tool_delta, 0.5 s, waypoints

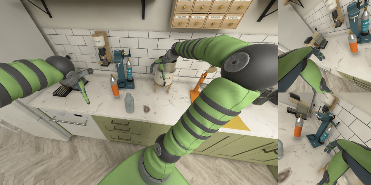R 148 418 632, 0 100 0, -60 0 80, 118, tips 15 -28 141, 23 110 144, 6 110 144. L -312 381 371, 0 100 0, 60 0 -80, 118, tips 15 27 141, 23 -110 144, 6 -110 144. Camera 1639, 0 70 72, 100 0 0

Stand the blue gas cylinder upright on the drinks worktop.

R499532511497503510478t500512503i500485500m500485500 L486500486
